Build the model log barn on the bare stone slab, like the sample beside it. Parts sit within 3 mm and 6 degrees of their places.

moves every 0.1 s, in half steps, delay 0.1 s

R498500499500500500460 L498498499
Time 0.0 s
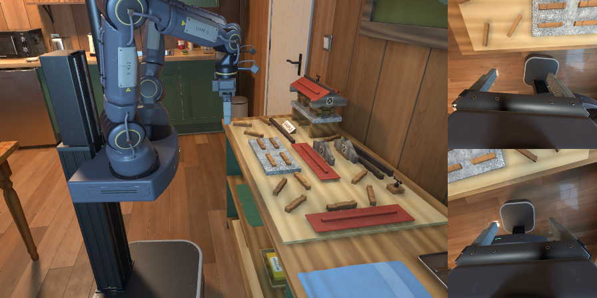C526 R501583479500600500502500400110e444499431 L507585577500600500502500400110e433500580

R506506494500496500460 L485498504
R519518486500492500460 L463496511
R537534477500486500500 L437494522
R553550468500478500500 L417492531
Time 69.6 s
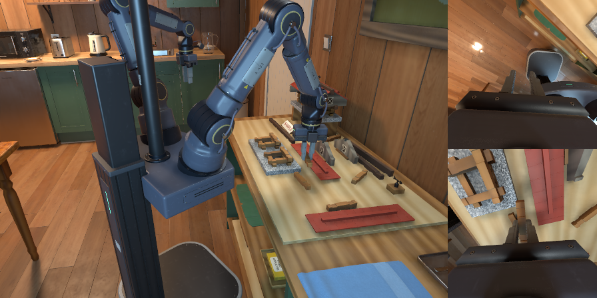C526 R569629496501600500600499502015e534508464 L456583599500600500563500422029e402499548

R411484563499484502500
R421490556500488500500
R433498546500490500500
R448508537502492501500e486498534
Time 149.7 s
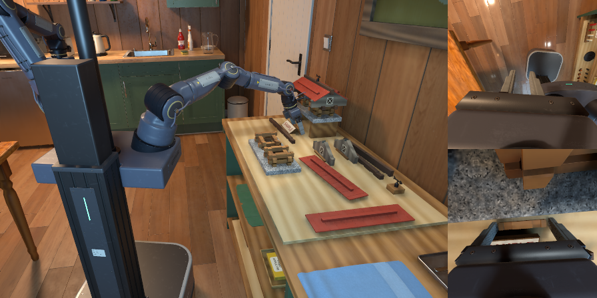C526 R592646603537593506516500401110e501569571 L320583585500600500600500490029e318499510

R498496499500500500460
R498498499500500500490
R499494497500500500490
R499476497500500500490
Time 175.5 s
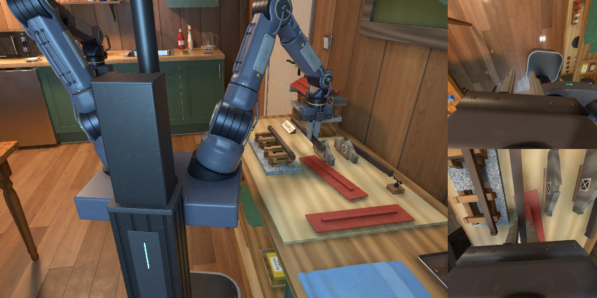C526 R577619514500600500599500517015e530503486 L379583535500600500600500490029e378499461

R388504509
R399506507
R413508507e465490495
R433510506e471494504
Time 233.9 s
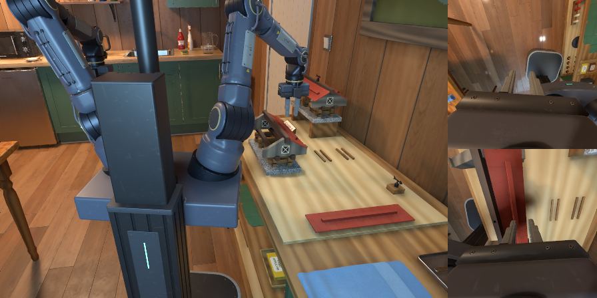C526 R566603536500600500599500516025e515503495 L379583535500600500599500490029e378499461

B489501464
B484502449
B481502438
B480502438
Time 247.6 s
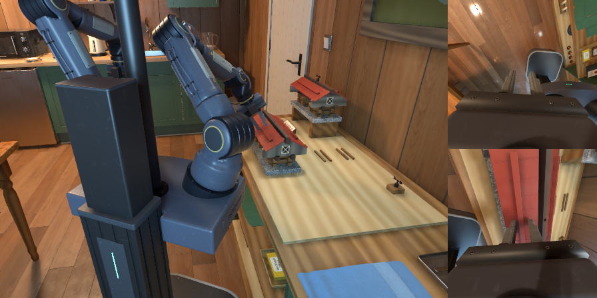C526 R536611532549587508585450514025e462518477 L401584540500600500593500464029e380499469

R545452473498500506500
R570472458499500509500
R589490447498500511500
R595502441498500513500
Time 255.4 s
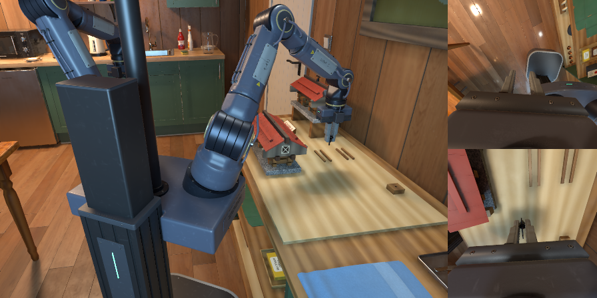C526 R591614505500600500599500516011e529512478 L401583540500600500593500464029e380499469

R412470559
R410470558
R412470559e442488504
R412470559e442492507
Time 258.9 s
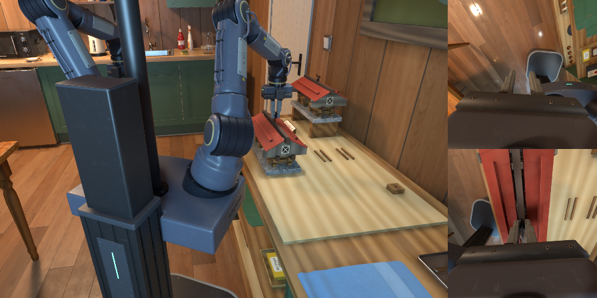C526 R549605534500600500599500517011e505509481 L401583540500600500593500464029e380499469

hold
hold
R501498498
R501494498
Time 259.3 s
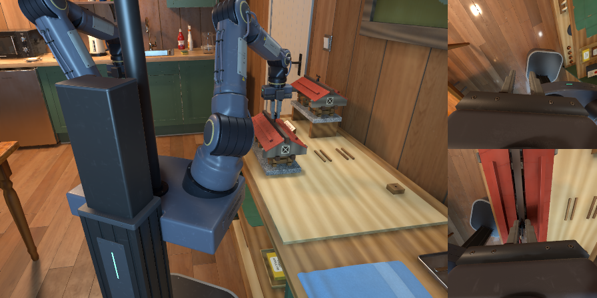C526 R549605534500600500599500517011e505509481 L401584540500600500593500464029e380499469

R501492498
R498494499
R497502501
R498508499e493506510
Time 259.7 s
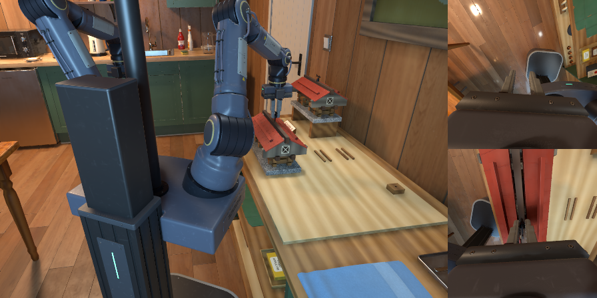C526 R549604534500600500599500517011e505509481 L401583540500600500593500464029e380499469

R501508498
hold
hold
hold
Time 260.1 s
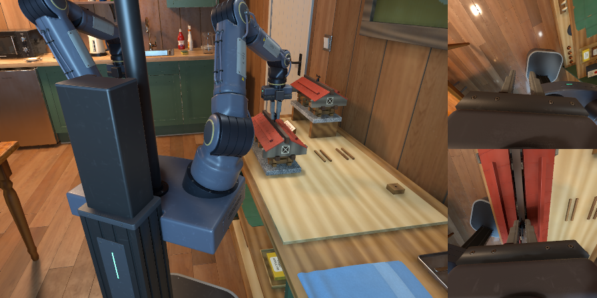C526 R549605534500600500599500517011e504509482 L401583540500600500593500464029e380499469

R499506497
R499512497
R499514497
R501512498500500500514
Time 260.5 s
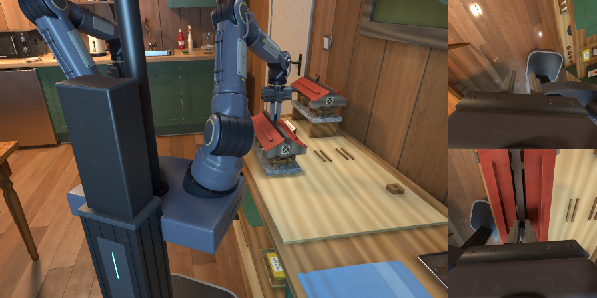C526 R549607534500600500599500517011e505510482 L401583540500600500593500464029e380499469

hold
hold
R499500497
hold
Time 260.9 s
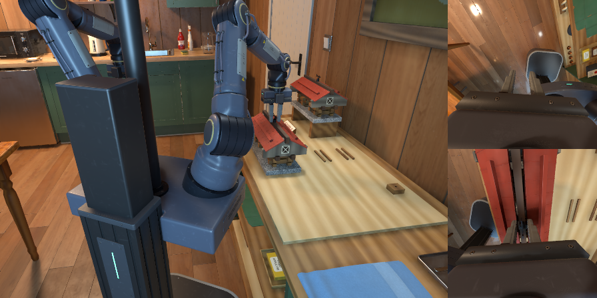C526 R549608534500600500599500517025e505510483 L401583540500600500593500464029e380499469

hold
R499496497500500500534
R499480497
R497460498
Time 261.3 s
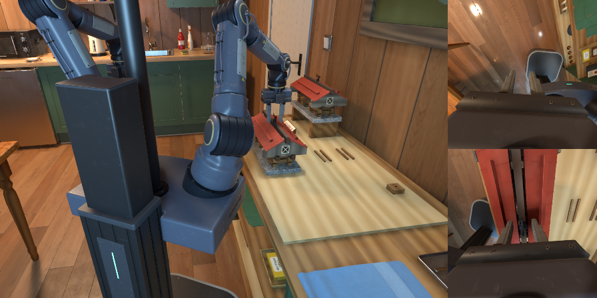C526 R549607534500600500599500517054e505510482 L401583540500600500593500464029e380499469

R483442496
R468432493
R456424490e471474457
R449422490e469476453
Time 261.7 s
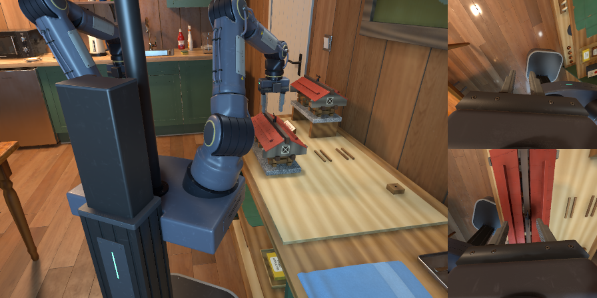C526 R543594533500600500599500517059e501505474 L401583540500600500593500464029e380499469

R447428489e473478455
R452436489e479482459
R465454491e485488473
R477470494
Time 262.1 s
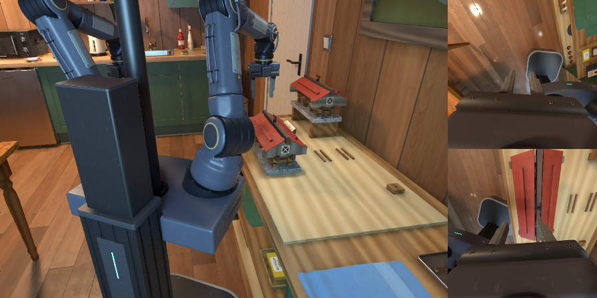C526 R533580531500600500599500517059e496501466 L401583540500600500593500464029e381499469

R489484498
R494492498
R498496496
hold
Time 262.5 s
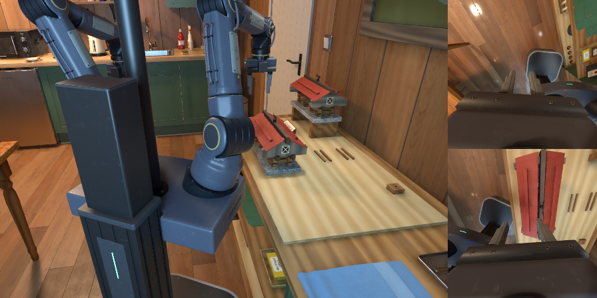C526 R532578531500600500599500517059e496500465 L401583540500600500593500464029e380499469

hold
hold
hold
hold
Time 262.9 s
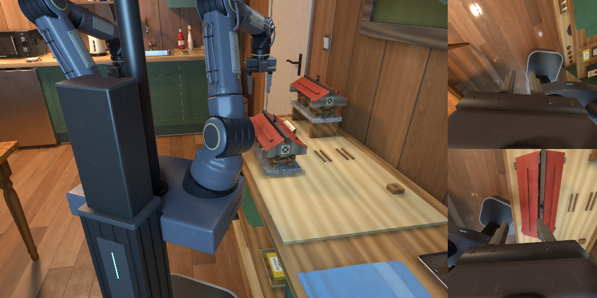C526 R532578531500600500599500517059e496500464 L401583540500600500593500464029e381499469

hold
hold
hold
hold
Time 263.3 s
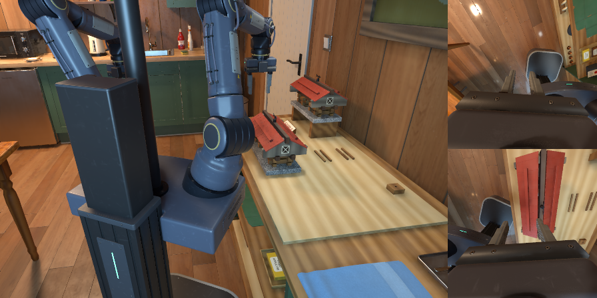C526 R532578531500600500599500517059e496500465 L401583540500600500593500464029e381499469

done
